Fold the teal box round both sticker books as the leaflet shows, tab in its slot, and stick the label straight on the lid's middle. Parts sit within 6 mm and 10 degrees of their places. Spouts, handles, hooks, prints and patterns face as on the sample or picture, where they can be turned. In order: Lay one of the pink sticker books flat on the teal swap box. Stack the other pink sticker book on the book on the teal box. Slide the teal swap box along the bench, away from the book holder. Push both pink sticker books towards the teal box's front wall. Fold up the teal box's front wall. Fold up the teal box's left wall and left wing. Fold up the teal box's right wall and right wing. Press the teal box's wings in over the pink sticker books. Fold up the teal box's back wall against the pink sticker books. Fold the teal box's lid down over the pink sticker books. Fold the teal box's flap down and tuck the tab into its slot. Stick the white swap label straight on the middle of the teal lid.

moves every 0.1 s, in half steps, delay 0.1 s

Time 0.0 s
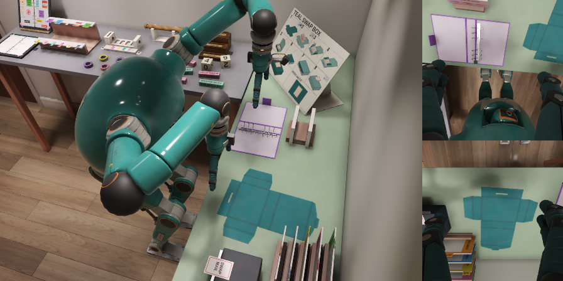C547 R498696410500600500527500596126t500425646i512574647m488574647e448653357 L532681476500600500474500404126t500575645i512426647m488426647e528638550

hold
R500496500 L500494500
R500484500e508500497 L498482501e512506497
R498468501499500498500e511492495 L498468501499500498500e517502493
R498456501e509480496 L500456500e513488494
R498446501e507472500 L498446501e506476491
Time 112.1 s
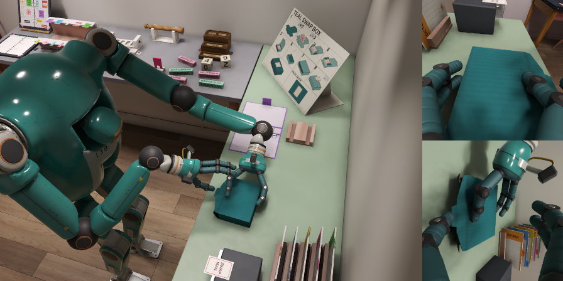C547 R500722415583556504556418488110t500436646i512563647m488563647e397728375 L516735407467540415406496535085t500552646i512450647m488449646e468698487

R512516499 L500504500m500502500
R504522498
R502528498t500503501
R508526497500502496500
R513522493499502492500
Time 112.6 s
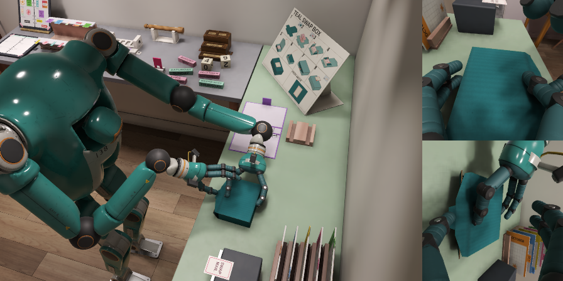C547 R502727414581558505558420489109t500437646i512563647m488563647e399727375 L516735407467540415406496535085t500552645i512450647m488449646e468698487

R513514491500502480500
R511504489499502470500t500501500
R505494493499502468500 Lm500502501
R503488494499502472500
R502490498500502482500
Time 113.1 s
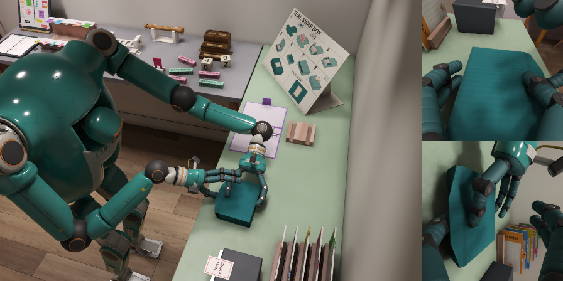C547 R505728412591541502541409488112t500434645i512563647m488563647e392730375 L516735407467540415406496535085t500552645i512450647m488449647e468698487

R502496500
Rt500504501 Lt500500501m500502500
R502500500
Rt500505501
R500500500t500505501
R490504505t500505501
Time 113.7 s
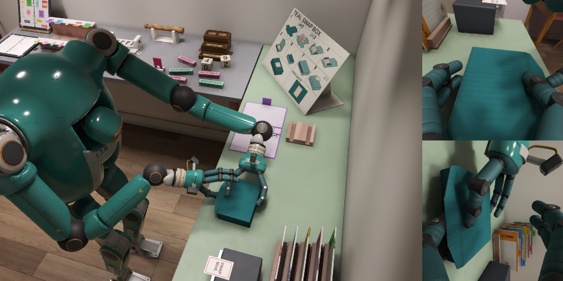C547 R505728411593536501536407487112t500434645i512563647m488563647e389731376 L516735407467540415406497535085t500552646i512450647m488449647e468698487

R479506510t500505501
R469506515501498506500t500504501
R469504515499498514500
R481500510500498522500e522492496
R495494507501498528500t500498500e544484496 Lt500500499m500502499
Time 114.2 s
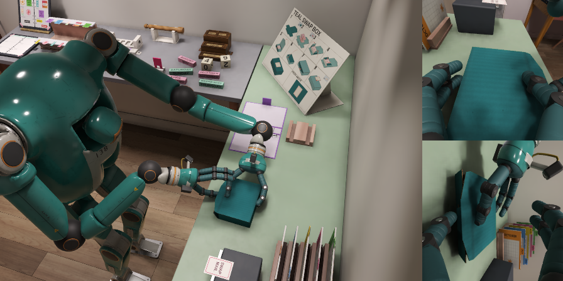C547 R499729414592540502540409488107t500439646i512563647m488563647e386732377 L516735407467540415406496535085t500552646i512450647m488449647e468698487

R506488503501498532500t500497499
R512482503501496530500
R518482498500496524500
R521486494500498518500t500499500
R516492496499500510500
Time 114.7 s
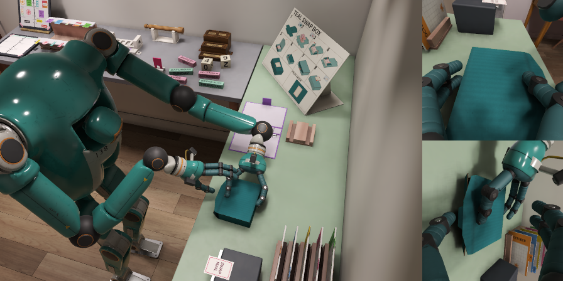C547 R500726415579561505562422489109t500437645i512563647m488563647e400727377 L516735407467540415406496535085t500552645i512450647m488449646e468698487

R506496499500500504500
R500498500 Lm500502501
hold
Lt500500501m500502501
R504504500500500502500 L500502502502498504500
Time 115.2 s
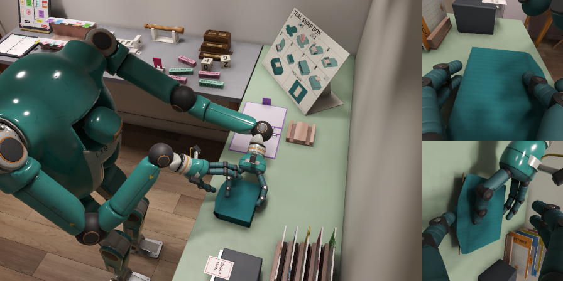C547 R502725415576565506565425489110t500436645i512563647m488563647e404725377 L516735407467540415406496535085t500552645i512450647m488449647e468698487

R506506497 L500498504505494508500
R508506497500500502500 L500496504505494510500
R506506497 L498496504503494510500
R506506497 L498496504503494510500m500503500
R508506497 L498496504503496510500
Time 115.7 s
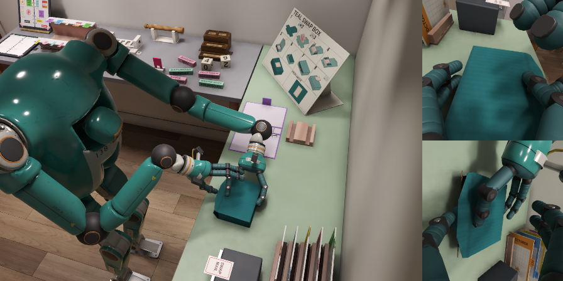C547 R503726414575566506566426489110t500436645i512563647m488563647e404724377 L516734407467541415406489531086t500552646i512450647m488447647e467699488

R508504497 L496496504503496508500m500505500
R508504497500500498500 L495498507503496506500m500506500
R510504495500500496500 L494498505503498506500m500507500
R510502495499500494500 L498498502502498504500
R508500495499500492500 Lm500506500
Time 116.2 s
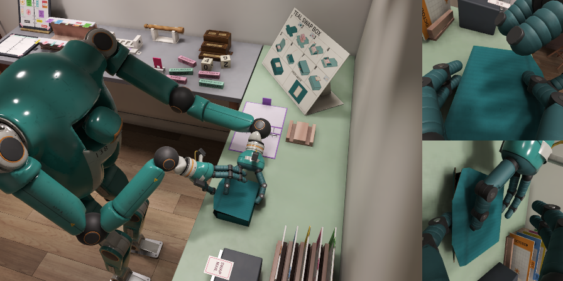C547 R506727413576565506565425489111t500435645i512563647m488563647e405724377 L515733408467541415406482528086t500552646i512450647m488448647e466701490

R506498495499502490500 L498500502500500502500t500500499
Rt500502501 L498500500500500502500m500507500
hold
hold
Lm500508500
